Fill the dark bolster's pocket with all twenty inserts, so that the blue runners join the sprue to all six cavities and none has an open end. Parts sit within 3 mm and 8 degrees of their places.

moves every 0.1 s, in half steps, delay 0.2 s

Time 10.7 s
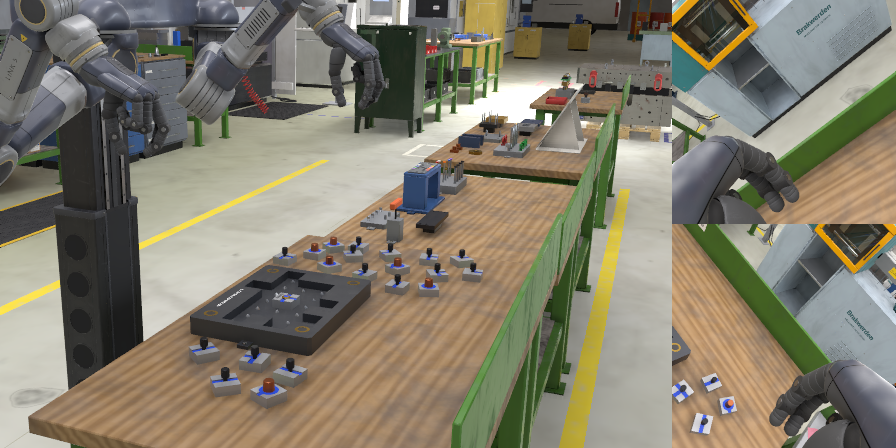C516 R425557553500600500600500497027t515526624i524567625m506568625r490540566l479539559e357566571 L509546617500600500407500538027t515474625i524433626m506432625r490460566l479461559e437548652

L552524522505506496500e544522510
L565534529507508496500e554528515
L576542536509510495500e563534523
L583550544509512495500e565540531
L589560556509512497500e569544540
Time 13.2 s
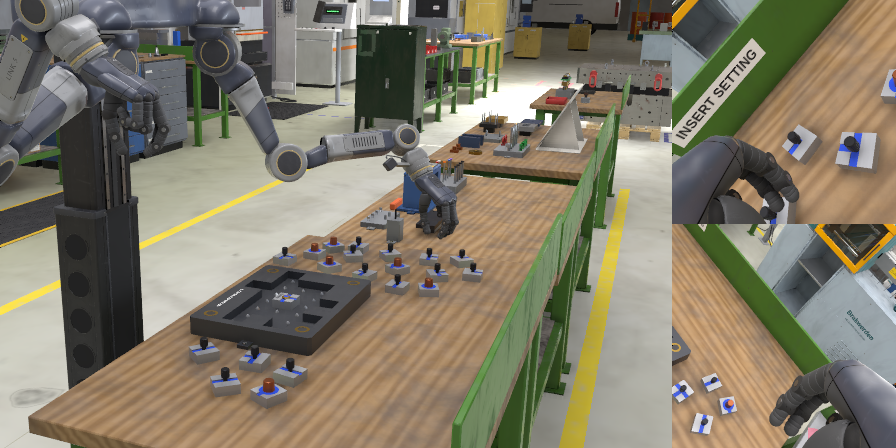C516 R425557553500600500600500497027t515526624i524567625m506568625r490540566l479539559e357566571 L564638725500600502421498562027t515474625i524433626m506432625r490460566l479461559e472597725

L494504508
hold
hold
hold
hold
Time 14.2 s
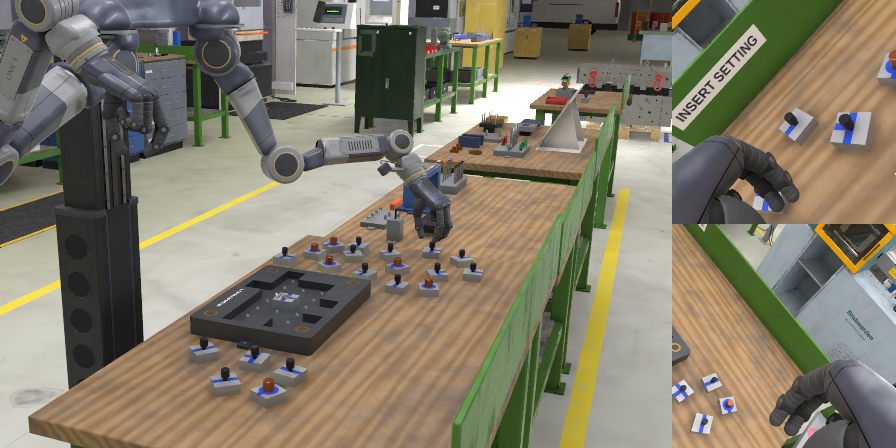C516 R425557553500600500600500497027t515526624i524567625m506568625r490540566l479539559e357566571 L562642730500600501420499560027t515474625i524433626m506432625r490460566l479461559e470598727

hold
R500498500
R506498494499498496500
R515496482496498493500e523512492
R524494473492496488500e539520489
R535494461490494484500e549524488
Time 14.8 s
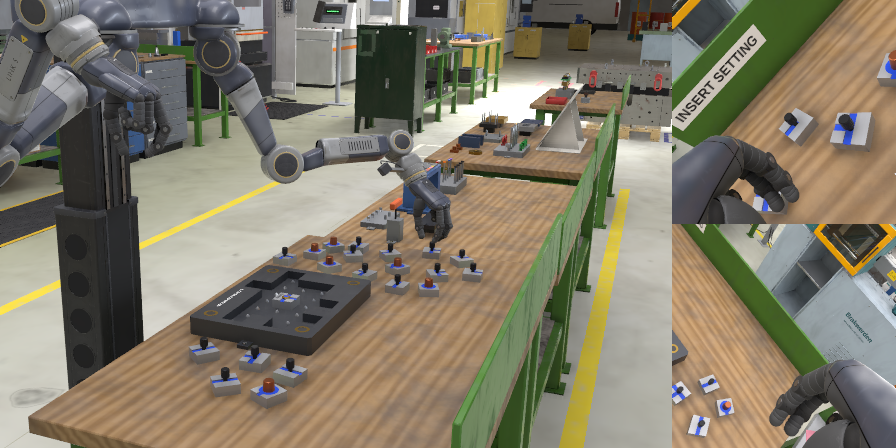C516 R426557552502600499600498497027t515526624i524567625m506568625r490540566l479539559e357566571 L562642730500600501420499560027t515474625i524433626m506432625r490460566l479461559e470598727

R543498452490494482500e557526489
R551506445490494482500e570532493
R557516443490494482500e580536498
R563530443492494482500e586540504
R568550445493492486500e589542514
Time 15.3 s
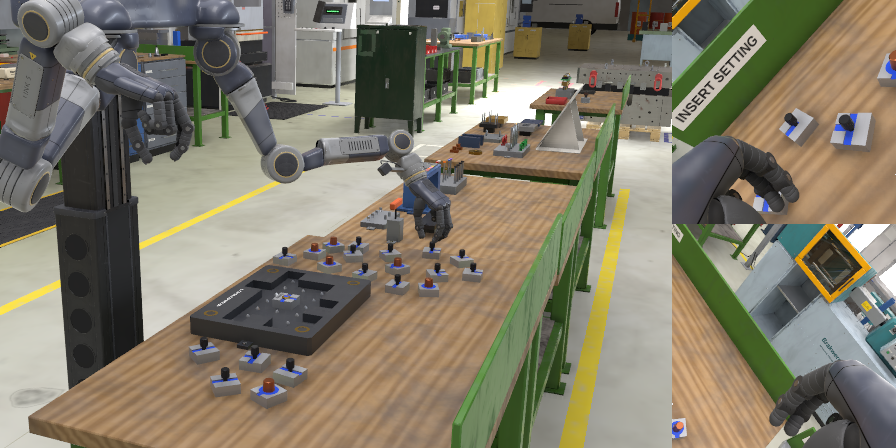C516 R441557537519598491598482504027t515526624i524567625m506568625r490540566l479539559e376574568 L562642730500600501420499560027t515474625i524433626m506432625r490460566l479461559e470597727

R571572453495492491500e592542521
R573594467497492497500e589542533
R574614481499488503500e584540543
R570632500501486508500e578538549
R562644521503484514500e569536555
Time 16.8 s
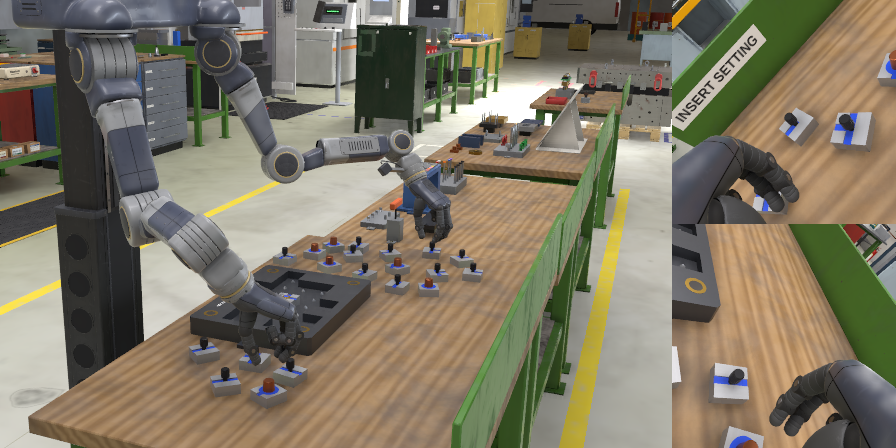C516 R475641549500600500589500546027t515526624i524567625m506568625r490540566l479539559e418597599 L562642730500600501420499560027t515474625i524433626m506432625r490460566l479461559e470598727

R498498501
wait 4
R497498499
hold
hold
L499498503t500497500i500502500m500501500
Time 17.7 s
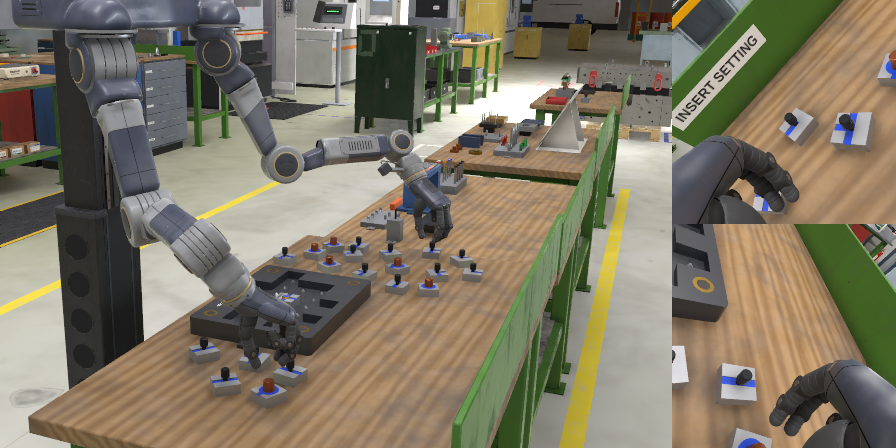C516 R475642549500600500588500547027t515526624i524567625m506568625r490540566l479539559e418597600 L562642730500600501420499560027t515474625i524433626m506432625r490460566l479461559e470598727

L501494515t500495499m500502499
L505490532497500499500t500491498i499504499m500504499r500500498l500500498
L511494551t499500500i500501500m500502500r500500501l500501500
L515502563r500500501
L511510551t500504501
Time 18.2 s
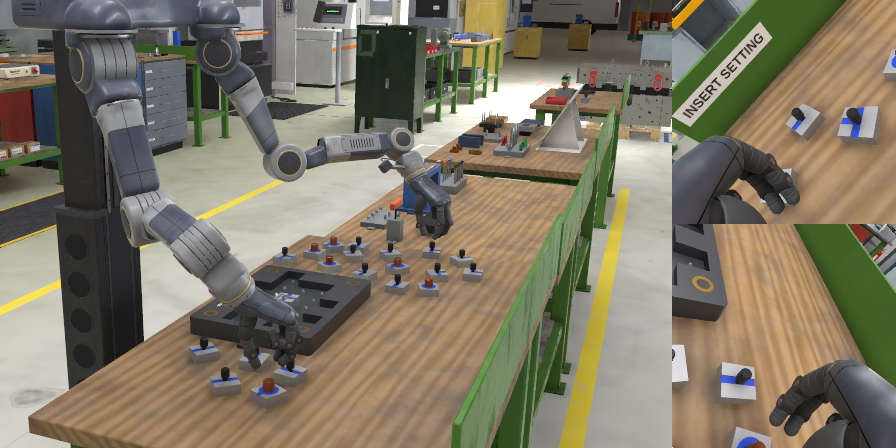C516 R475642549500600500588500547027t515526624i524567625m506568625r490540566l479539559e418597600 L563641734500600500420500560018t515468624i523436625m506435625r490460565l479461559e471597728

L504514530
L500510513
hold
hold
hold
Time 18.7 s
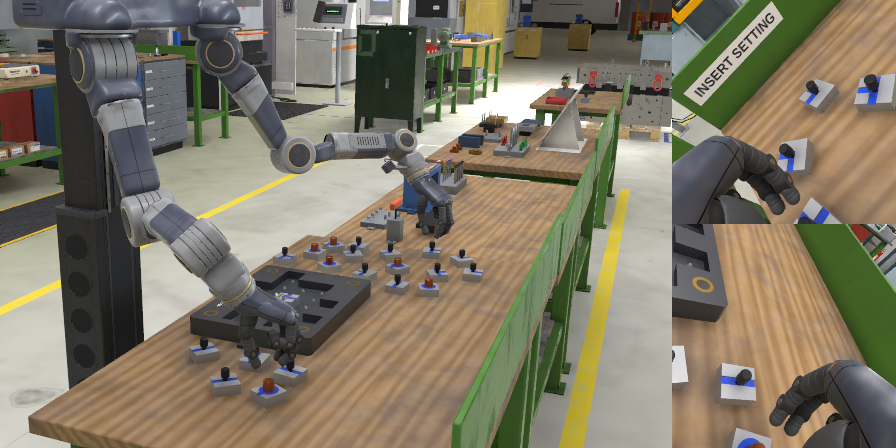C516 R475642549500600500588500547027t515526624i524567625m506568625r490540566l479539559e418597600 L566643744500600499420501560022t515472625i524435626m506435625r490460566l478462559e476593733

hold
hold
L498512501
L500524500t500495500i500505500m500504500
L500528500t500494500i500506500m500505500
L498526501t500494500i500506500m500505500
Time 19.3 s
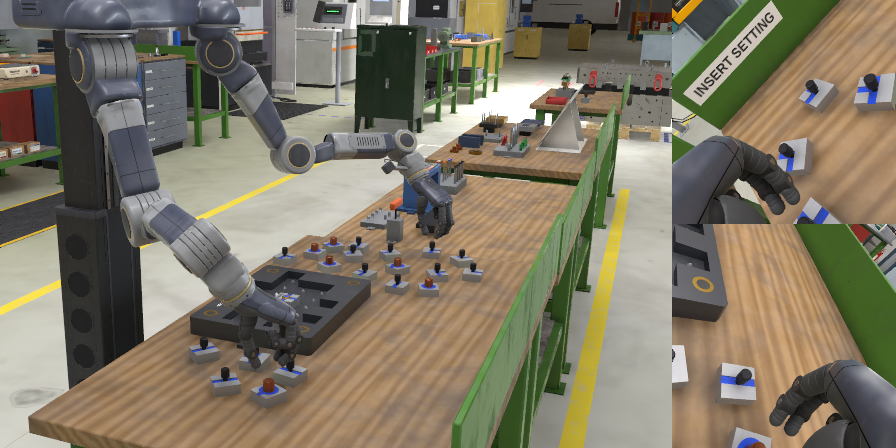C516 R475642549500600500588500547027t515526624i524567625m506568625r490540566l479539559e418597600 L565644744500600499420500560022t515472625i524435626m506435625r490460566l478462559e476593733

L498522501t500494500i500506500m500505500
L498514501t500495500i500506500m500505500
L498506501t500499500i500507500m500505500
Lt500500499i499501499m500503500
Lt500493498i499504498m500502499r500500499
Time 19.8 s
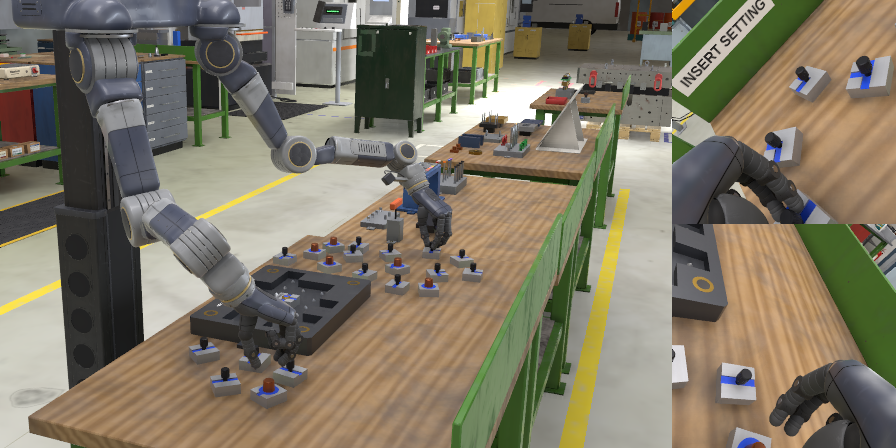C516 R475642549500600500588500547027t515526624i524567625m506568625r490540566l479539559e418597600 L566651744500600499420500560008t515465625i524443626m506442625r490460566l478462559e476593734

Lt501487496i498504498m500502498r500500497l501499498
hold
Lt501489497i499505498m500503498r500500497l501499497
Lt501491497r500500497
Ll500500498
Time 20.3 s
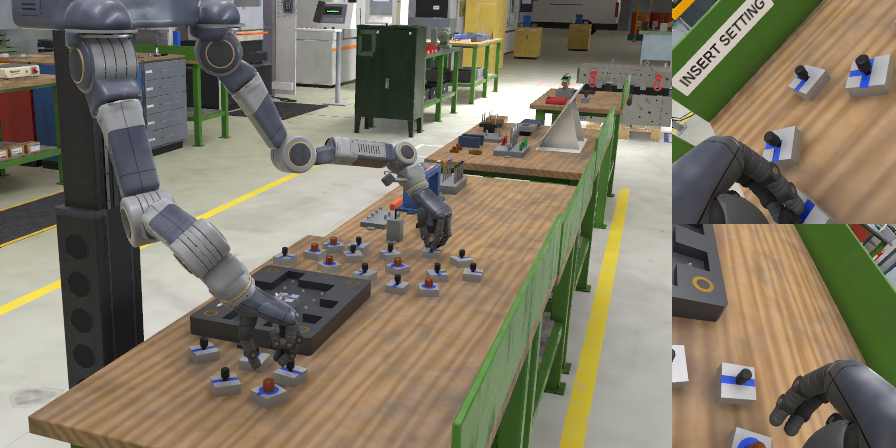C516 R475642549500600500588500547027t515526624i524567625m506568625r490540566l479539559e418597600 L566651744500600500420500560005t515464624i524444626m506443625r490460564l479461558e476593734

Lr500500497l500500498
hold
L498488501r500500497l500499498
L498468501
L494442496t501490497m500505498r499499498l500499498
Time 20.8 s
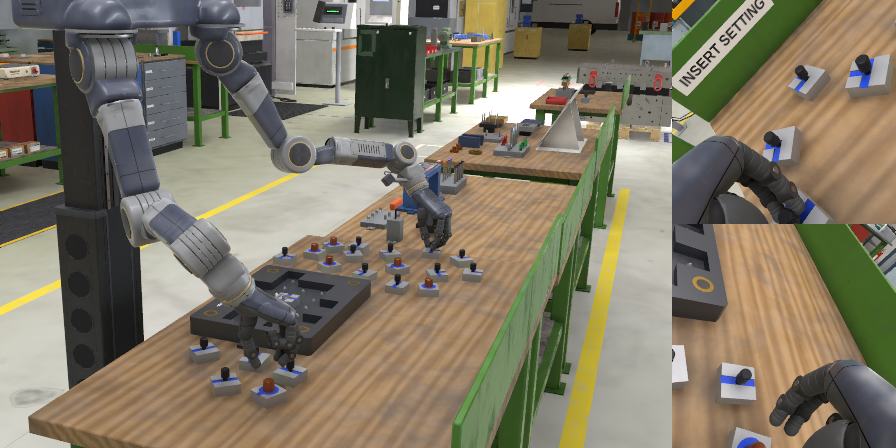C516 R475642549500600500588500547027t515526624i524567625m506568625r490540566l479539559e418597600 L566651744500600499420500560005t515464624i525445626m506443625r491460560l479460555e476593734

L485422486t501489497i498506498l500499498
L464422464t501488497m499506498
L438444435500502500500t502488496r500499499
L417470412500504500500i498507497
L411486406m500506497r500499499
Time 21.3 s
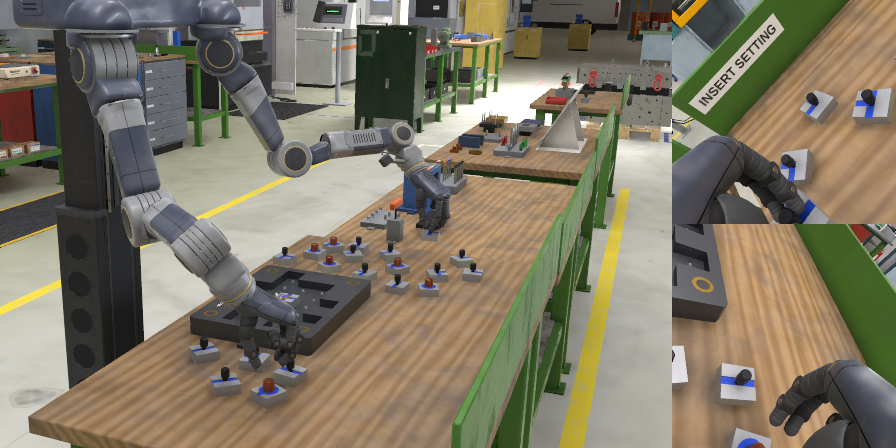C516 R475642549500600500588500547027t515526624i524567625m506568625r490540566l479539559e418597600 L562637740501600500420501560005t515463625i524444626m506442625r490459557l478459552e472596731

L410494404497502499500r500499499
L408496405497504499500
L409496406
L411498406498502501500
L410498404498504501500
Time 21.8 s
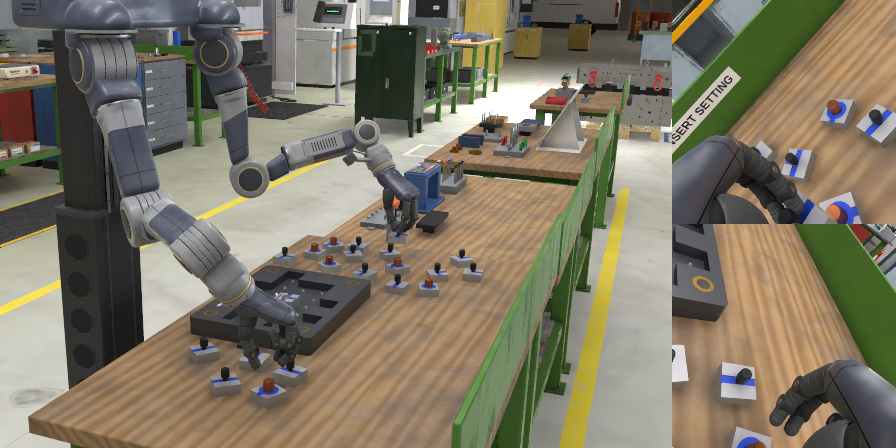C516 R475642549500600500588500547027t515526624i524567625m506568625r490540566l479539559e418597600 L539633714501600499422501563005t515464624i524445625m506443625r490458556l478459551e448606724

L411498406
L411498406497502499500
L411498406497504499500
L409498406
L409498406500502500500
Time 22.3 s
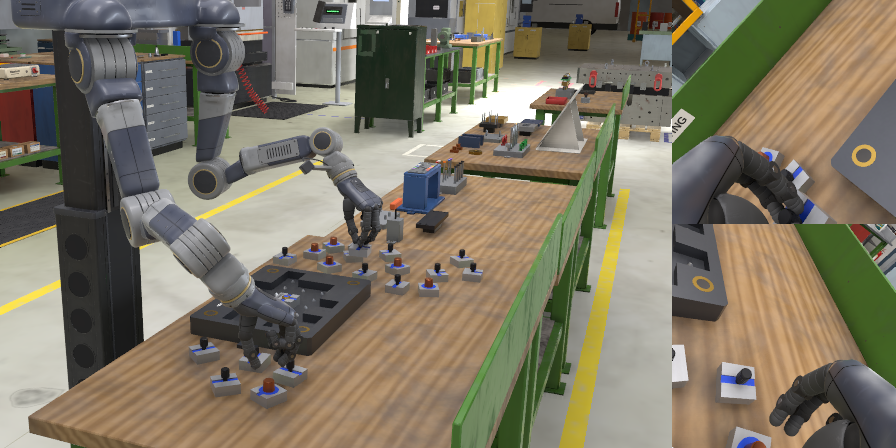C516 R475642549500600500588500547027t515526624i524567625m506568625r490540566l479539559e418597600 L515633687502600499423502564005t515464624i524445625m506443625r490458556l478459551e425607728

L411496406498502501500
L411496406498504501500
L411498406
L411498406498502501500
L411496406497502499500
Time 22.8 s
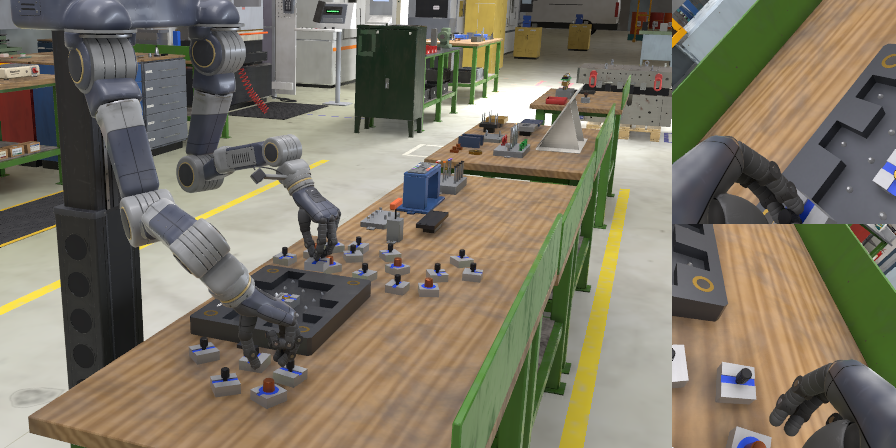C516 R475642549500600500588500547027t515526624i524567625m506568625r490540566l479539559e418597600 L490633661502600498426503567005t515464624i524445625m506443625r490458556l478459551e420606735

L409498406497502499500
L416502415498502501500
L429508427498502501500
L449516450
L472524474
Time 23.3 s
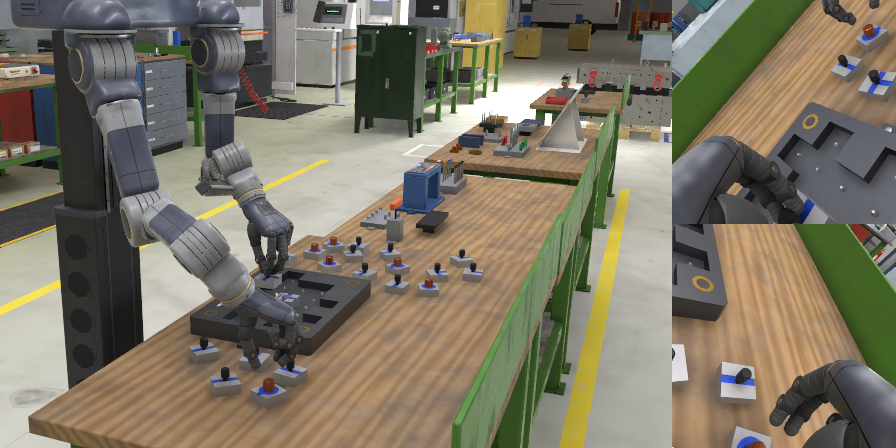C516 R475642549500600500588500547027t515526624i524567625m506568625r490540566l479539559e418597600 L466633634503600498427504569005t515464624i524445625m506443625r490458556l478459551e434607728

L489522493
L496510501498502501500
hold
L501496502500500500500
L501496502
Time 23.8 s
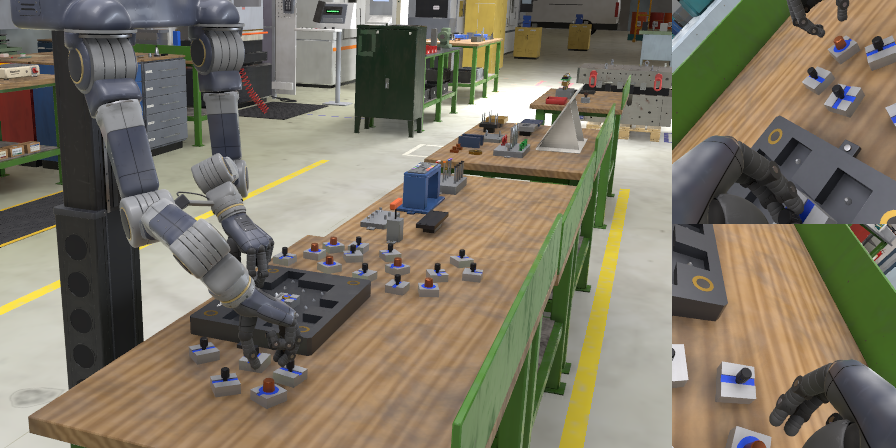C516 R475642549500600500588500547027t515526624i524567625m506568625r490540566l479539559e418597600 L459639626503600497428504569005t515464624i524445625m506443625r490458556l478459551e438607724

hold
R499504503 L499504503502502499500
R499514503 L499512503502506499500
R499522503 L501518502502506499500
R499522503 L501518502t500488497i499506499m500506497r500499500
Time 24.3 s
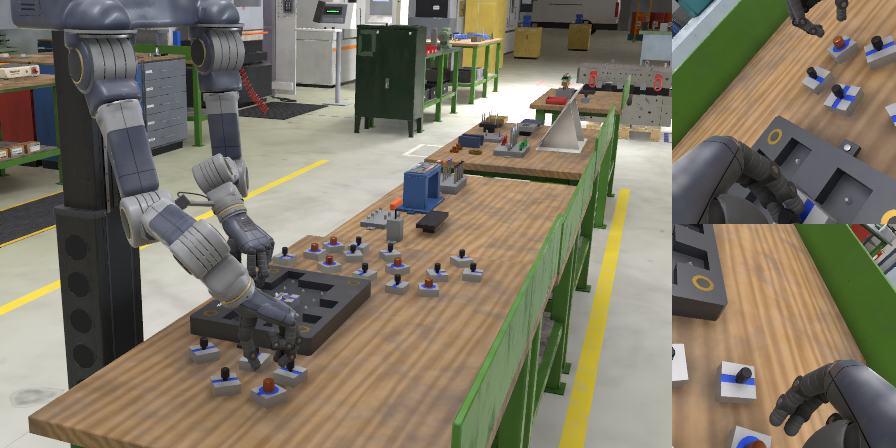C516 R475643549500600500588500547027t515526624i524567625m506568625r490540566l479539559e418597600 L459639626503600498429504570005t515464624i524445625m506443625r490458556l478459551e438607724

R499522503t500504500i500496500m500496500 L499514503
R499526503 L497512503500500500500
R499524503t500504500i500496500m500496500 L495512504
R499516503t500503500i500496500m500496500 L497514503
R499508503t500503500i500496500m500496500 L497512503
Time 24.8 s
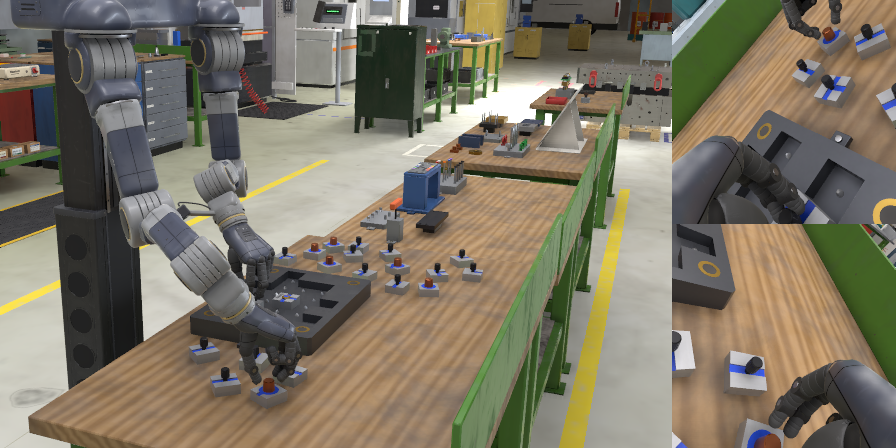C516 R475649549500600500588500547021t515529624i524565625m506565625r490540566l479539559e418597600 L459644626503600499430503572005t515464625i525445626m506443625r490457556l478459551e438607724

Rt500503500i500496500m500496500
R499500503t500503500i500501500m500496500
R499500503t500499500i500501500m500498500 L501498502
Rt500503499i499498499m500499499 Lt502488496
Rt500508498i499495499m500498499r500500497l500500498
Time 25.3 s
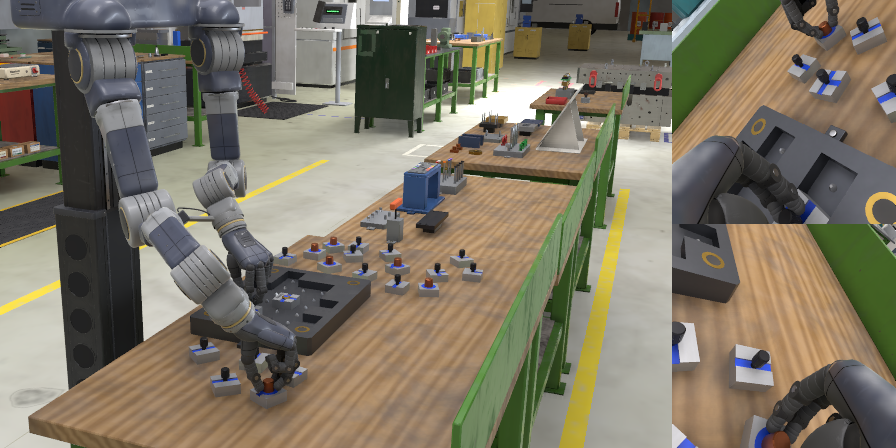C516 R475652549500600500588500547013t515532624i524561625m506560625r490540566l479539559e418597600 L459647627503600499430503572005t515464625i525445626m506443625r490457556l478459551e437607725

Rt500505498i500497499m500499499
Rt500505498r500500497l501500497
Rt500506498i500497499m500498499r500500497
Rr500500497l501501498
Rt501507498i499496499m500497499r500500497l500500498
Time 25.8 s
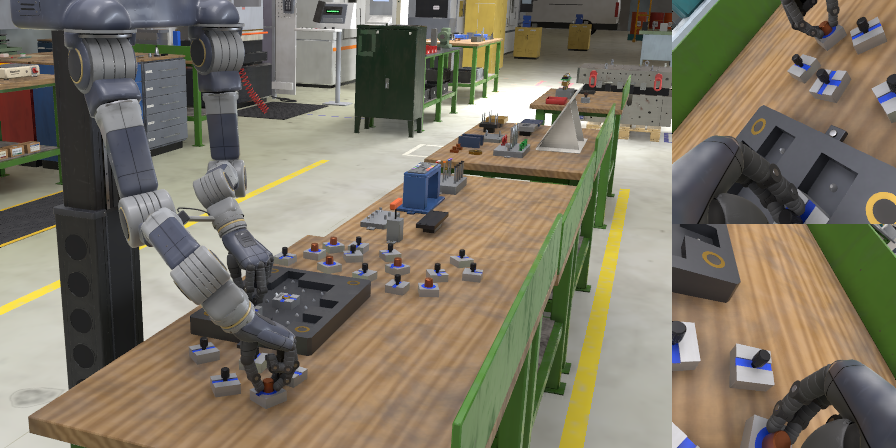C516 R475652549500600500588500547013t515533624i524560625m506560625r490540563l479539557e418597600 L459647627503600499430503572005t515464625i525445626m506443625r490457556l478459551e437607725

R501498504r500500497l500500498
Rl500500498
Rt501508498r500501497l500501498
Rl500501498
hold
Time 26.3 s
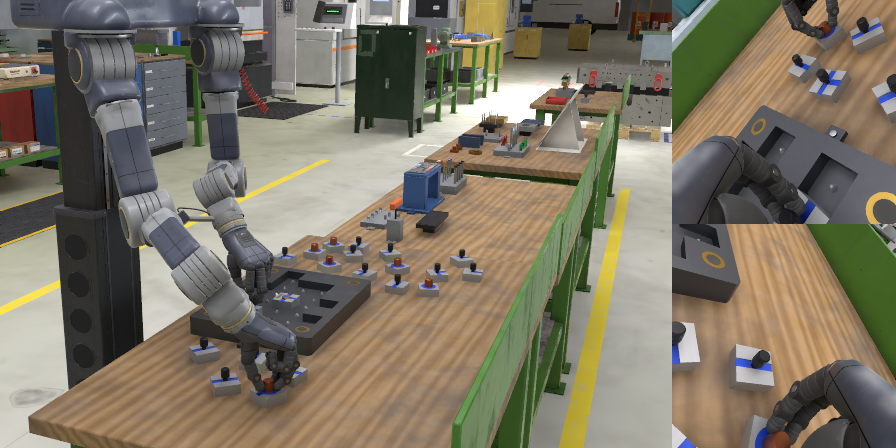C516 R475652549500600500588500547012t515533624i524560625m506559625r490540559l479540554e418597600 L459647627503600499430503572005t515464625i525445626m506443625r490457556l478459551e437607725

R499494503r499501499l500501499 L499500503t501491497i499504498m499505498
R499478503t501508498i499496499m500497499l500501499 Lt500497499i499501499m500502499
R499458504500502500500t501509498r500502499 L499498503t500501500i500499500m500499500
R502432512500510500500i499494498m500496498 L499496503t500502500i500498500m501497500
R505418528501522502500 L499494503t500503500i500496500m500496500
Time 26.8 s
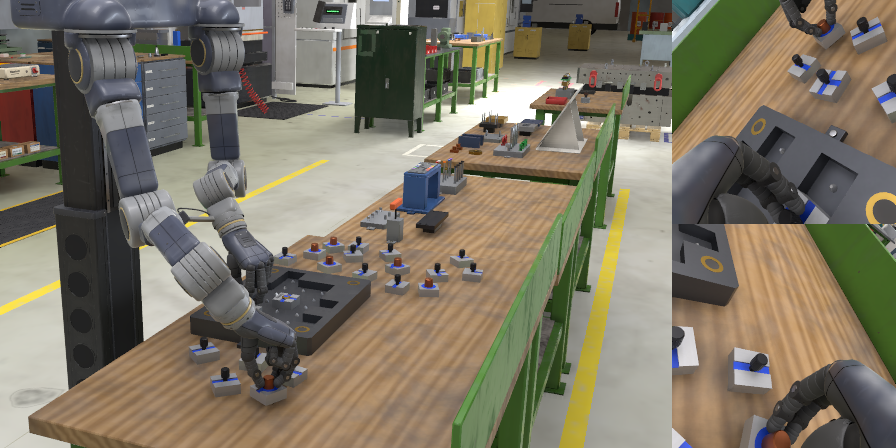C516 R475649549500600500588500547012t515533624i524560625m506560625r490542556l478542551e418598600 L459647627503600499430503572006t515465625i524445626m506443625r490457556l478459551e437607725

R511430562503538501500t501510497m500495498 L499480503t500503500i500495500m500495500
R518452597504548501500 L501466508t500505499i500492500m500495500r500501502l500501501
R524474619506552500500 L511460532500502500500t500503499m500497500r500502506l500502505
R526488624506552498500 L524464559500504500500i499497500r500501504l500501504
R526496624506552498500 L539478584501508502500t500501500i499498500m500498500
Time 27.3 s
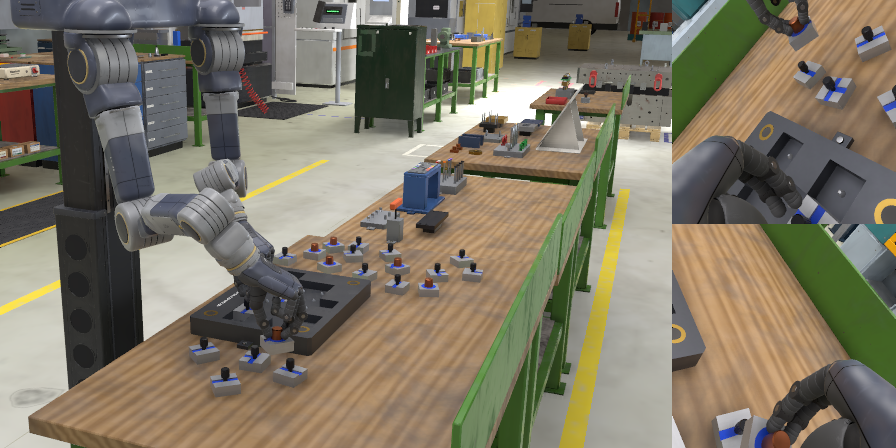C516 R479634565499600502599500517011t515533624i524560625m506559625r490543556l478542551e413603613 L460641627503600499430503572018t515470625i524437626m506437625r490458557l478459552e438607725

R526496624506554498500 L548490602501512502500r500500502l501500502
R526496624506554498500 L552498609500512500500m500499500
R524498621505552496500 L553500611499510498500l500500502
R523506604505548496500 L553500611502510499500r500500502l500500502
R518516583503544497500 L553500611502512499500
